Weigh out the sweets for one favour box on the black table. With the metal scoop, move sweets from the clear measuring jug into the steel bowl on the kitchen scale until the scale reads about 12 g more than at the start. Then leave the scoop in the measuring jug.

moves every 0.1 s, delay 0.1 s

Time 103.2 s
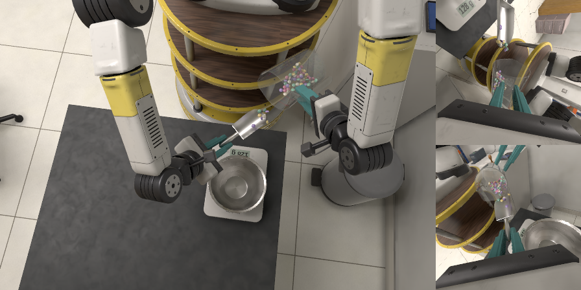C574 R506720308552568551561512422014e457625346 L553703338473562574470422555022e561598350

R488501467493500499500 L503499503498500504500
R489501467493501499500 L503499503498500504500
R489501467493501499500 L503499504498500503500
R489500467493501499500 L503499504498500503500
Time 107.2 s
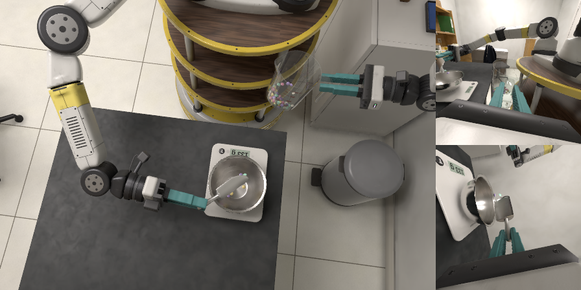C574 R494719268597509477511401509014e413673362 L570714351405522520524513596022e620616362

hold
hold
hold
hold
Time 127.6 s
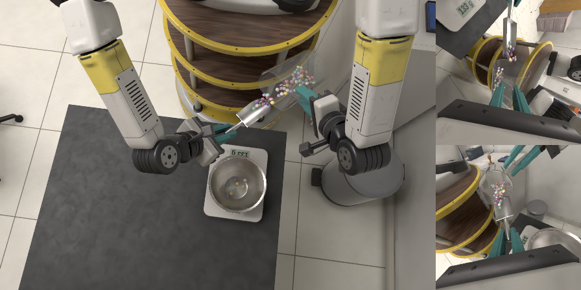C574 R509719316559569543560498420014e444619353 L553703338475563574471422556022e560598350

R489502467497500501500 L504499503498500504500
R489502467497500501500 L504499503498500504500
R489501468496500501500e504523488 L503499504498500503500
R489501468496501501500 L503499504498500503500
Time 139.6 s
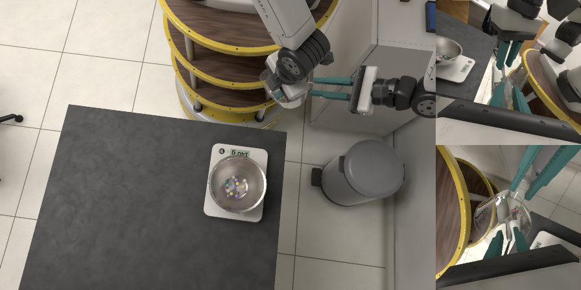C574 R539712345498599517550516415027e491585375 L563709345420551532521474594022e597597362

R499470495500500500535 L499499501500500500500
R494467492
R489467489
R479472484 L499498500
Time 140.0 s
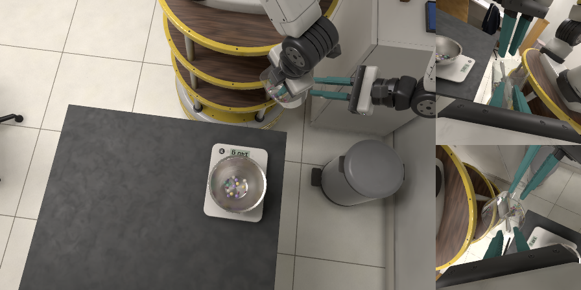C574 R538700342498599517550516415032e488581380 L563709346421552532521474594022e597597362

R471477480 L499496497500499501500
R470482480 L498490487499498502500
R475486484 L497484477498497502500
R484492491 L496481467497496502500
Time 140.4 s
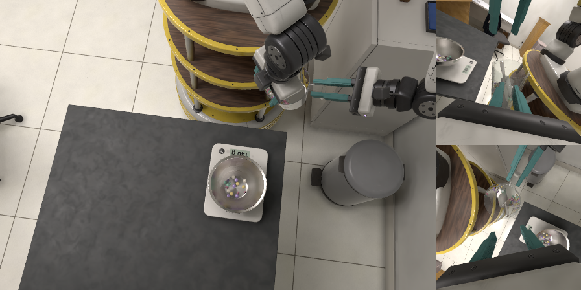C574 R528689333498599517550516415062e482579383 L563707343420551531520474595022e597597362

R492496496 L494480461497495503500
L492482457497495504500
L489484456497495504500
L488487456497495503500
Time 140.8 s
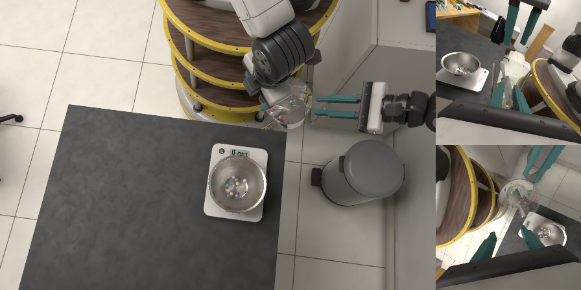C574 R524687330498599517550516415062e480579383 L561699326416549523514479597022e596597361

L487489456496495503500
L486492455496495504500
L485494455497494504500
L484496455497494504500
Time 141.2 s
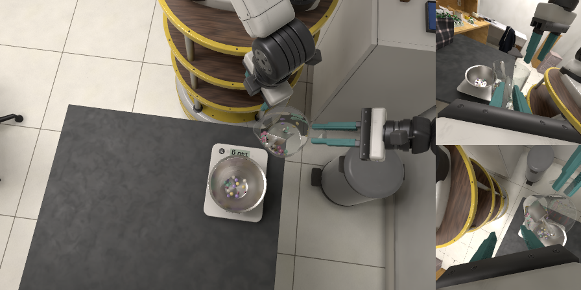C574 R524687330498599517550516415062e481579383 L556695305413547514508485599022e594602356

L483497455496495503500
L483499456496495503500
L482500456496494504500
L482503456497494504500
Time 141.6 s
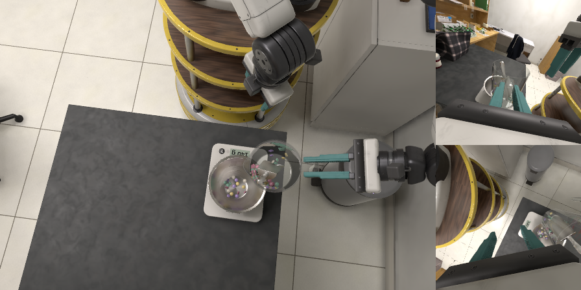C574 R524687330498599517550516415062e481579383 L550694285410543506501490599022e593609348

L481505457497494503500
L480507457496494503500
L481508457496495503500
L480511459496495504500
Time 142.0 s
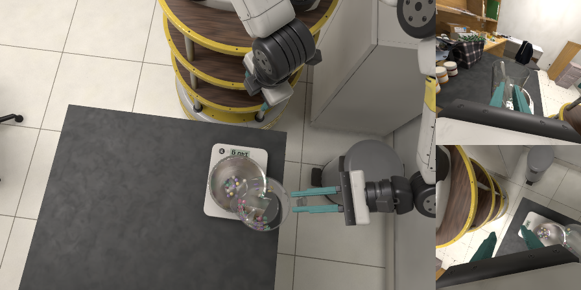C574 R524687330498599517550516415062e481579383 L542697266408539496493495600022e591620341

L478514460496494504500
L478517462497495503500
L478520465498496502500
L477525470
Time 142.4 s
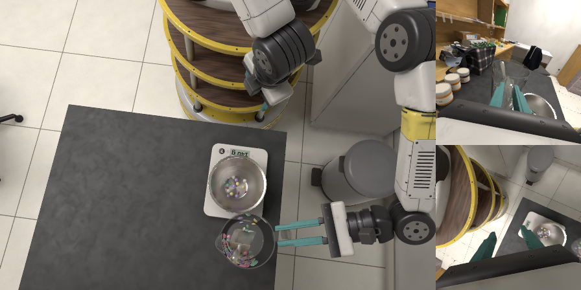C574 R524687330498599517550516415062e481579383 L534703247407535488487499599022e586636332

L478529474
L478533481499499501500
L480534488
L486529494
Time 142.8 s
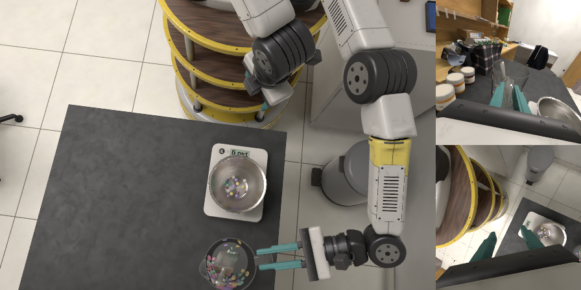C574 R524687330498599517550516415062e481579383 L524715235407534486485500599022e579657326

L492523499
L496515502
L498508503
L499502502
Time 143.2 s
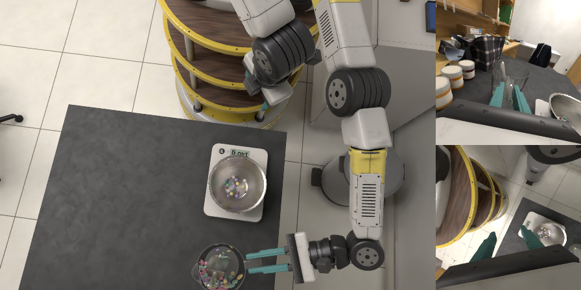C574 R524687330498599517550516415062e481579383 L520726233407534485485500599022e575671325

L499501503500500500530
hold
hold
hold
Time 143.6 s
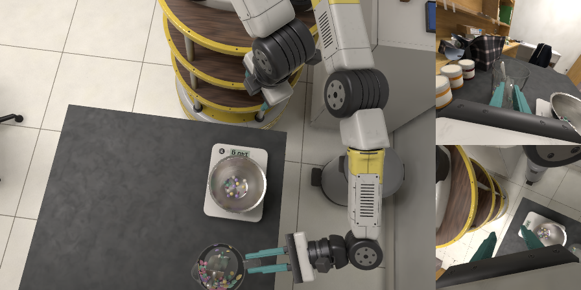C574 R524687330498599517550516415062e481579383 L520727233407533485484500599022e575673326

hold
hold
L500498502
hold
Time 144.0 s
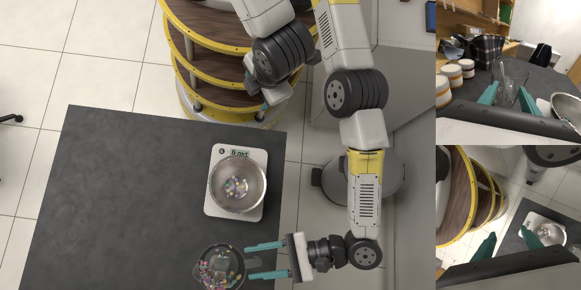C574 R524687330498599517550516415062e481579383 L520728233407533485485500599052e575673326

hold
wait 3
L499498503
hold
L499498503
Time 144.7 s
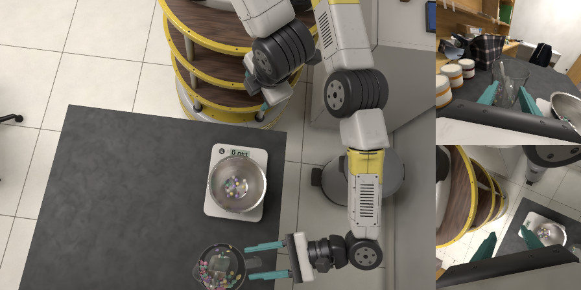C574 R524687330498599517550516415062e481579383 L520727233407534485485500599052e575672326

hold
hold
L500499503
L502498503
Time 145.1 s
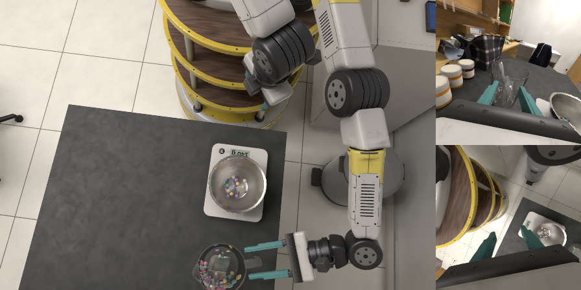C574 R524687330498599517550516415062e481579383 L520727234407534485485500599052e575672325

L508496503
L514493504
L519491506
L522488506
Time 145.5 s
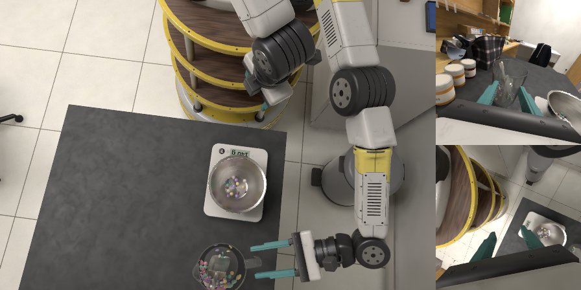C574 R524687330498599517550516415062e481579383 L525726234407534485484500599052e577670326

L522483506
L519477505
L514473504
L510473504
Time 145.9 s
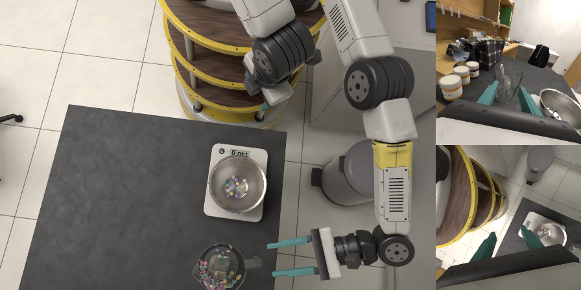C574 R524687330498599517550516415062e481579383 L534718236407534485484500599052e583663327

L505481503
L501491502
L499497502
hold
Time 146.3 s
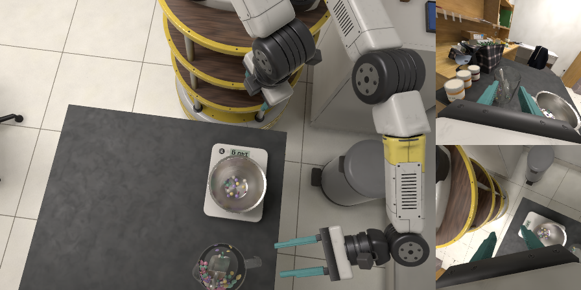C574 R524687330498599517550516415062e481579383 L536712236407534485484500599052e585657328

hold
hold
hold
hold
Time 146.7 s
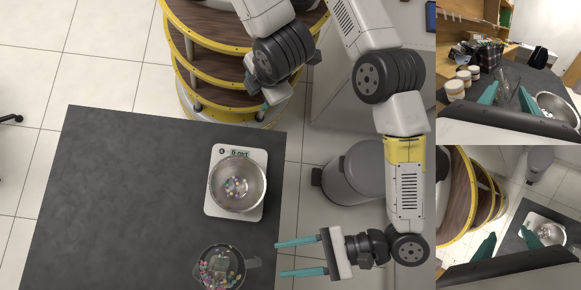C574 R524687330498599517550516415062e481579383 L536711236407534485484500599052e585657328

hold
hold
hold
hold
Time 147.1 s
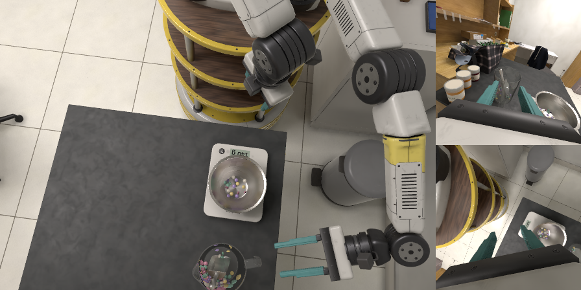C574 R524687330498599517550516415062e481579383 L536711236407534485485500599052e585657328

hold
hold
hold
hold
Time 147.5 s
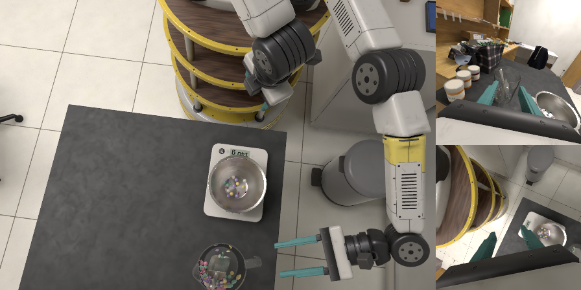C574 R524687330498599517550516415062e481579383 L536711236407534485485500599052e585657328

hold
hold
hold
hold
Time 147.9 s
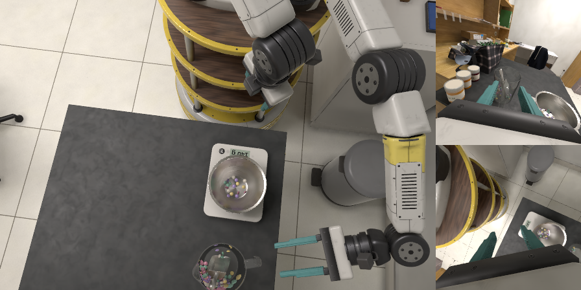C574 R524687330498599517550516415062e481579383 L536711236407534485485500599052e585657328

done
